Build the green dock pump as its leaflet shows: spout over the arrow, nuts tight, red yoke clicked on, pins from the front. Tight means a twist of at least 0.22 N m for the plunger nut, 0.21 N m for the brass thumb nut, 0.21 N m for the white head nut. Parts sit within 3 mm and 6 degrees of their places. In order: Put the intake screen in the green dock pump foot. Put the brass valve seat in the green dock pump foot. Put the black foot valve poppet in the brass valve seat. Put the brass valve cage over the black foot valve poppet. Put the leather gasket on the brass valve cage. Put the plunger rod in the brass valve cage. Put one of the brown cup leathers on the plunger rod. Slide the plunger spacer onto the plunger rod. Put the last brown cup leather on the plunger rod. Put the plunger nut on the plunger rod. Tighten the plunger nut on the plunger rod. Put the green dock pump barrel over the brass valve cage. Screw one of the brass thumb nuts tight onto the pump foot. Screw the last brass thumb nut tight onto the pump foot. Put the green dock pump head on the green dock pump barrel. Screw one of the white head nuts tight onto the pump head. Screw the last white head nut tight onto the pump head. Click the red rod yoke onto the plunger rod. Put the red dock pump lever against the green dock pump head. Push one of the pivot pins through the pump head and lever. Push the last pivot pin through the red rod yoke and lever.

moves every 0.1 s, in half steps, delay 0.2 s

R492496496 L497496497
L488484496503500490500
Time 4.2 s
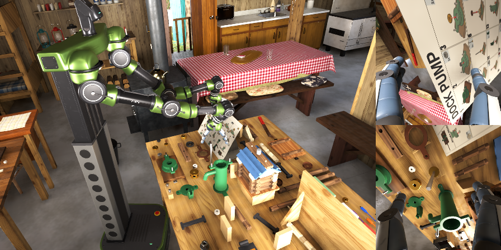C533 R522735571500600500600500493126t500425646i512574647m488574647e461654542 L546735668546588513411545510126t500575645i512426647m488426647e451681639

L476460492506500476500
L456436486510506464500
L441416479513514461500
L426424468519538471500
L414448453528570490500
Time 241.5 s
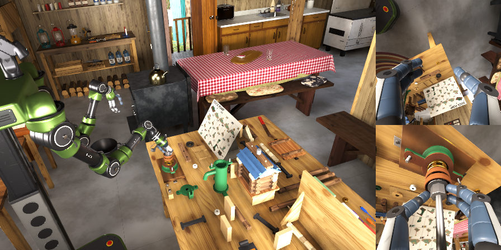C533 R448756579520593532417499556034t500474645i512524646m488525646e380711497 L368702639525596516519479596062t500540645i512461646m488461647e317719571

R510496498503358497500i500502501
R509496501504372499500m500501500
R509496501506394498500
R506496500506430498500
R504496499504462499500
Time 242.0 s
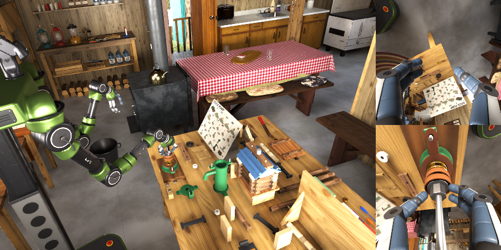C533 R448756579487593535406499467040t500471645i512528647m488528647e383715487 L368702639525596516519479596062t500540645i512461646m488461647e317719571

hold
hold
R497498499
hold
hold
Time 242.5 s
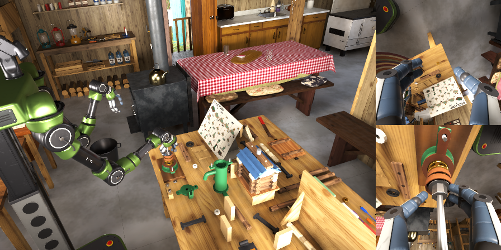C533 R449756579480592532416500446040t500471645i512528647m488528647e387713487 L368702639525596516519479596062t500540645i512461646m488461647e317719571

hold
R497500499
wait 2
R497500499501500502500t500508500i500494500m500495500
R499500498501504502500t500510500
R499500498501512502500t500504500i500499500m500495500
R499500498500526500500t500504500i500500499m500495500
R495502498500558500500t500499500m500495500
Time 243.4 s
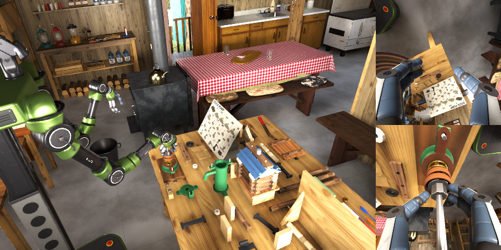C533 R448756579479592533416500446032t500476645i512527647m488525647e387713487 L368702639525596516519479596062t500540645i512461646m488461647e317719571

R492500495500594500500t500503499i500495499m500498499
R492500495500620500500t500506498i500492498m500497498
R492498496501634497500i500492499m500497499
R492498496500640496500t500508498m500497499
R493498498499642496500i500493499
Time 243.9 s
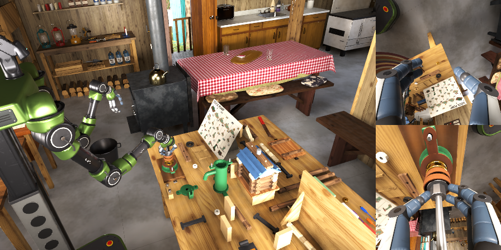C533 R448756579492592538401498484028t500478645i512526647m488520646e382715487 L368702639525596516519479596062t500540645i512461646m488461647e317719571

R494498500499642496500t500510497i500492498m500497499
R494498500497640497500i500491498
R494498500497626497500t500511496i500490498m500496499
R496498500497606497500
R497498497497572497500t500512495i500488497m500495498
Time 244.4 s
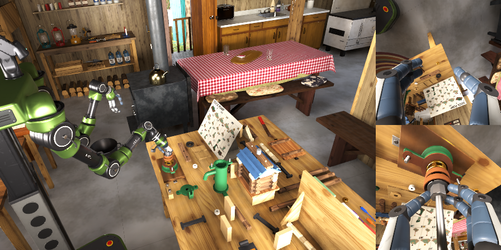C533 R447756579525592529428498569027t500479645i512526646m488518645e380710498 L368702639525596516519479596062t500540645i512461646m488461647e317719571

hold
R498498494t500513496i500486497m500493498
hold
Rt500514495i500484496m500492497
hold
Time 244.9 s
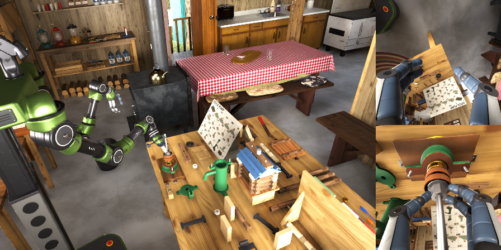C533 R447756579537592513468499595026t500480645i512527647m488518645e384702510 L368702639525596516519479596062t500540645i512461646m488461647e317719571

Rt500511496i500487497m500493498
R498498494497496499500t500504499i500496499m500498499
R498496494497484499500t500499500i500501500m500501500
R497498493497448499500t500498500i500502500m500502500
R499498492498410501500t500497500i500504500m500503500
R504498492500378500500t500496500i500505500m500504500
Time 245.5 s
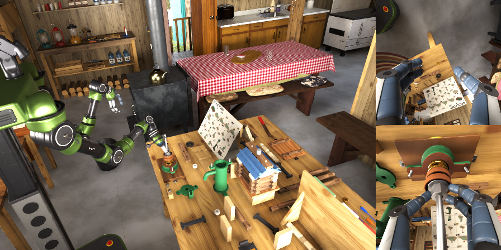C533 R447756579536592514465500594028t500479645i512528647m488520646e384702510 L368702639525596516519479596062t500540645i512461646m488461647e317719571

R507496491500364500500t500493500i500502500m500507500
R508496493502358499500i500498500
R509496495501356497500t500497500m500504501
R509496497503356497500i500497500
R508494499504358499500
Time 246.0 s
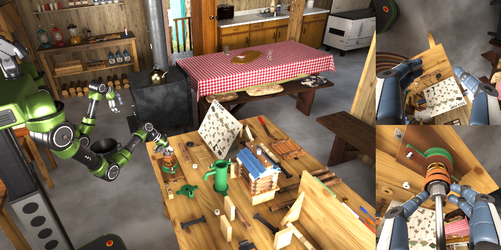C533 R447757579513593534408499539040t500471645i512530647m488527646e380713494 L368702639525596516519479596062t500540645i512461646m488461647e317719571

R509494501506372498500
R510494503506394498500
R507494502506430498500
hold
hold
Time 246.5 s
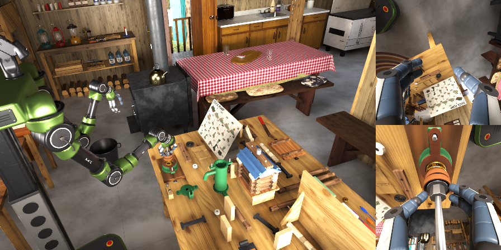C533 R448757579483593533410499456040t500471645i512528647m488528647e385714487 L368702639525596516519479596062t500540645i512461646m488461647e317719571

R499498498503494501500
hold
hold
R499498498500500500500
Rt500504500i500496500m500495500
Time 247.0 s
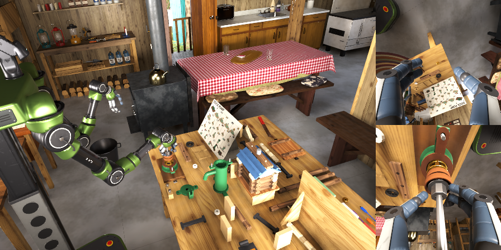C533 R448756579479592533416500446040t500471645i512528647m488528647e387713487 L368702639525596516519479596062t500540645i512461646m488461647e317719571

Rt500510500i500490500
R497498499500504500500t500505500i500499500m500494500
R497500499500512500500t500505500m500494500
R497500499502526499500t500499500i500501499m500495500
R496500495500560500500t500507498i500492498m500496498
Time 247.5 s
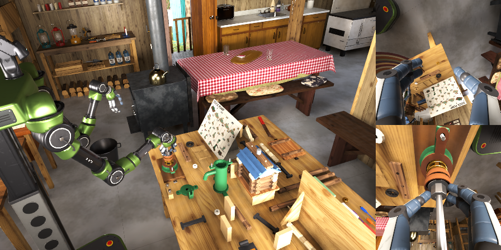C533 R448756579479592532415500447030t500478645i512527647m488523647e387713487 L368702639525596516519479596062t500540645i512461646m488461647e317719571

R493500494500594500500t500516494i500483496m500489496
R493498494499620498500t500521491i500480494m500486494
R494498496501634497500t500523490i500479494m500486495
R493498498500640496500t500524489i500478493m500485494
R494498500500642496500m500483493
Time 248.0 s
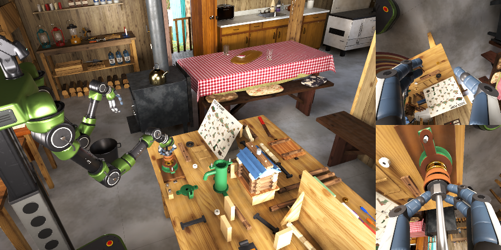C533 R447756579496592538400498493023t500480644i512523646m488518646e382715487 L368702639525596516519479596062t500540645i512461646m488461647e317719571

R494498500499642496500i500484495m500484494
R494498500499640496500t500521491m500485494
R494496500499626496500
R494496500497606497500
R496496500497570499500t500520492i500485495m500486495
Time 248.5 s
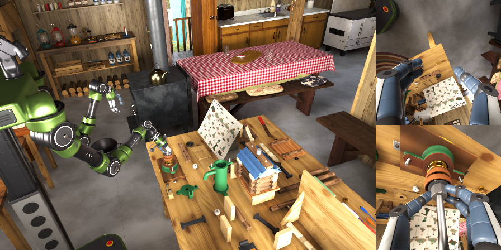C533 R447756579529592526435499576021t500481644i512521645m488518645e380710498 L368702639525596516519479596062t500540645i512461646m488461647e317719571

R497496497497540499500
hold
hold
hold
Rt500519492i500486495m500487495
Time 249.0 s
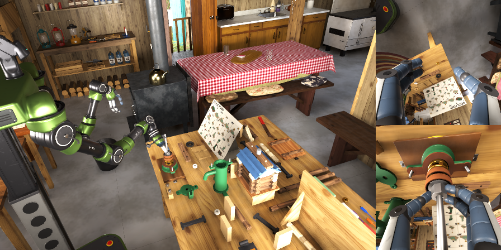C533 R447756579538592512469500595021t500481644i512521645m488518645e384702510 L368702639525596516519479596062t500540645i512461646m488461647e317719571

Rt500514495i500489497m500490497
R496496495500494500500t500505498i500496499m500497499
R496496495500482500500t500499500i500501500m500501500
R497496493501446502500t500498500i500502500m500502500
R499498492501408502500t500497500i500503500m500503500
R503498490501378502500t500497500i500504500m500504500
R505496492500364500500t500494500i500504500m500507500
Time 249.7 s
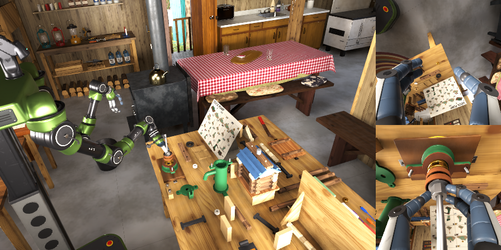C533 R447756579536592515461500592026t500479645i512523646m488520646e383704508 L368702639525596516519479596062t500540645i512461646m488461647e317719571

R508496493501358497500t500494500i500503500
R509496495501356497500t500495501i500502501
R509498497503354497500t500498501
R510496498505358496500i500501501
R509496501506372498500
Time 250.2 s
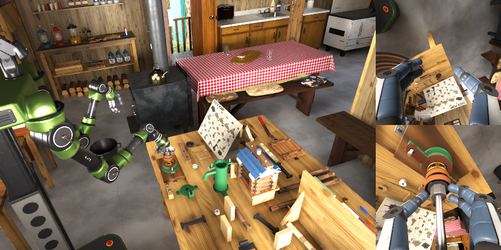C533 R447756579506593537402498521039t500471645i512527646m488528646e380715489 L368702639525596516519479596062t500540645i512461646m488461647e317719571

R509494501506394498500
R506494500506430498500
R504494499504462499500
hold
R499498498
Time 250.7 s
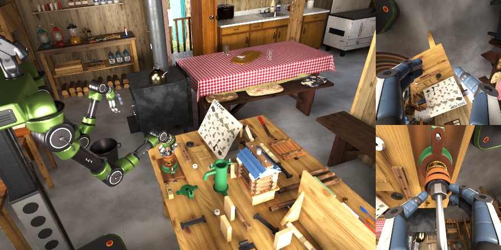C533 R448756579480592533414499449040t500471646i512528647m488528646e387714487 L368702639525596516519479596062t500540645i512461646m488461647e317719571

hold
hold
R499500498t500505500i500496500m500497501
R499502498500504500500t500506500i500495500m500490501
R499502498500512500500i500495500m500490500
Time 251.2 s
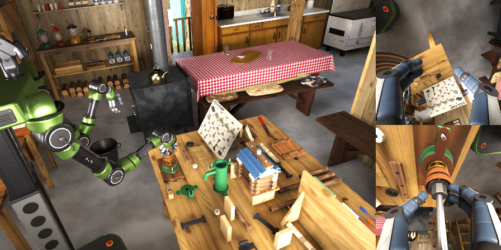C533 R448756579479592533416500446040t500471646i512528647m488528646e387713487 L368702639525596516519479596062t500540645i512461646m488461647e317719571

R497502497500526500500t500506500i500499500m500494500
R497502497500560500500t500503499i500497499m500498499
R494502496500594500500t500505498i500496499m500496498
R492502496499622498500i500496499
R493500498501636497500
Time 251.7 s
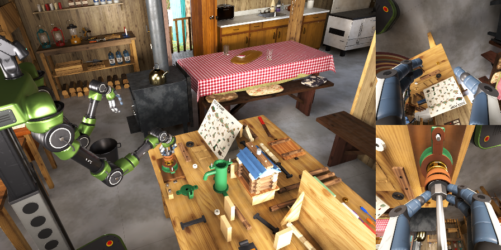C533 R448756578486592536405498468028t500478645i512525646m488521647e384715486 L368702639525596516519479596062t500540645i512461646m488461647e317719571

R494500500500640496500m500498500
R494500502500642496500
R494500502500644496500
R495500504498642494500m500497499
R496500501498628494500
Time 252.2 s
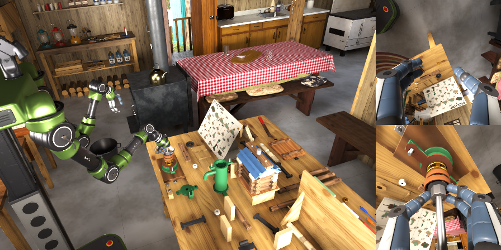C533 R447756579516592535411498546027t500478645i512524646m488521647e380714491 L368702639525596516519479596062t500540645i512461646m488461647e317719571

R496498501497606497500t500505499i500497500m500496499
R495494498497572497500t500506499i500497500m500496499
Rt500506498i500496499m500495498
Rt500508498i500495499m500494498
Rt500509497i500494498m500493498
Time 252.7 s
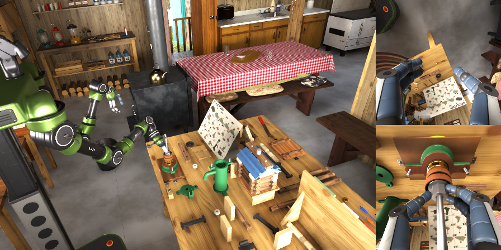C533 R447757579537592514465500594025t500479645i512522646m488520646e383703508 L368702639525596516519479596062t500540645i512461646m488461647e317719571

Ri500493498
Rt500510497i500492498m500492498
Rt500508497i500494498m500494498
R499496496500494500500t500503499i500498499m500498499
R498494494502484499500t500499500i500501500m500501500
R500494494503448501500t500498500i500503500m500502500
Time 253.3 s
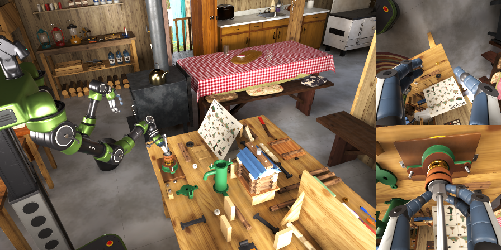C533 R447757579537592512469500595024t500480645i512522646m488520646e384701511 L368702639525596516519479596062t500540645i512461646m488461647e317719571

R502496493503408501500t500497500i500504500m500504500
R504498492500378500500t500496500i500505500m500505500
R505498492501362497500t500494500m500506500
R507498491501358497500i500502501
R508498493501356497500
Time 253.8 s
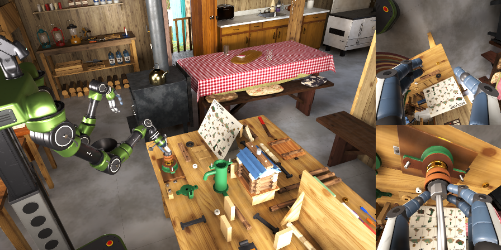C533 R447756579526592528429499570033t500475645i512526646m488524646e381709501 L368702639525596516519479596062t500540645i512461646m488461647e317719571

R509498497503356497500i500501501
R508496499505358496500m500501500
R508496499505372496500i500502500
R508496499505394496500
R506496500506430498500
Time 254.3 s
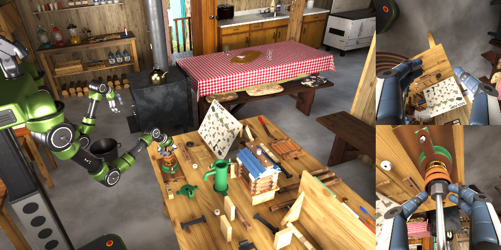C533 R447756579492592537402498483039t500471645i512527646m488528646e382715487 L368702639525596516519479596062t500540645i512461646m488461647e317719571

R504496500504460499500i500502501
hold
R499498498i500500501
Ri500499500
hold
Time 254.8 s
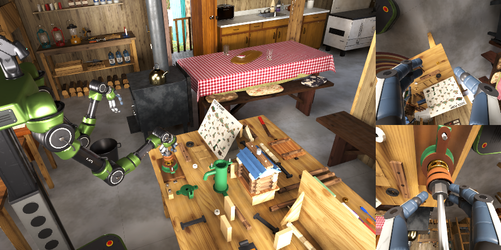C533 R448756579479592533416500446040t500471645i512529647m488528646e387713487 L368702639525596516519479596062t500540645i512461646m488461647e317719571

Rt500503500i500494499m500496500
R499502496500504500500t500510500m500490500
R497502497499506503500t500506500i500494499m500495500
R497502497498514501500t500504500i500495500m500495500
R497500497500528500500t500503500i500496500m500501500
R496500495500560500500t500499500i500501500m500499500
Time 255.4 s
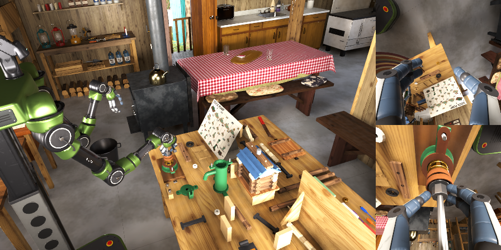C533 R448756579479592533415500447028t500478645i512523646m488522647e387714487 L368702639525596516519479596062t500540645i512461646m488461647e317719571

R494500496500594500500t500509497i500494498m500492498
R492500496500620500500t500519492i500486495m500484495
R492498496499634498500t500525489i500482494m500481493
R493496498499640498500t500523490i500485495
R494496500499642496500i500485495
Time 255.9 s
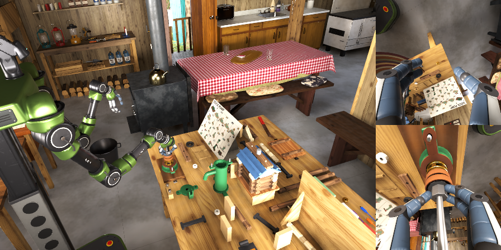C533 R448757579493592538401498485023t500479645i512520646m488520646e382715486 L368702639525596516519479596062t500540645i512461646m488461647e317719571

R494498500499642496500t500521491m500483494
R494496502499640496500
R494496502499626496500t500520492i500488496
R496496501497606497500t500519492m500484494
R497496499497570497500
